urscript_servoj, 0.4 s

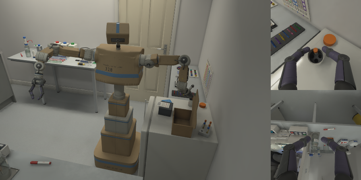R joints 121 58 -119 81 -61 4 23, 533 -486 233, 50 0 -87, 0 100 -1, 29, tips 0 -23 146, 0 23 146. L joints -16 105 -45 108 -72 -25 -22, -24 709 89, -54 54 -64, 71 70 -1, 34, tips 0 26 146, 0 -25 146. Torso joints 555. Base. Camera 1540 442 991, -86 -16 -49, -20 98 4
servoj([2.1040, 1.0205, -2.0854, 1.4052, -1.0627, 0.0777, 0.3986]) # right
rq_move(197) # right
set_thumb([0.000, -0.023, 0.146]) # right
set_index([0.000, 0.023, 0.146]) # right
servoj([-0.2846, 1.8381, -0.7819, 1.8772, -1.2607, -0.4349, -0.3856]) # left
rq_move(187) # left
set_thumb([0.000, 0.026, 0.146]) # left
set_index([0.000, -0.025, 0.146]) # left
set_torso([0.555])
set_base([0.000, 0.000, 0.0000])

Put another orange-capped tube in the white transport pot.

servoj([-0.2549, 1.9057, -0.8165, 1.9266, -1.2276, -0.4074, -0.3818]) # left
rq_move(185) # left
set_thumb([0.000, 0.027, 0.146]) # left
set_base([0.000, 0.000, -0.0001])
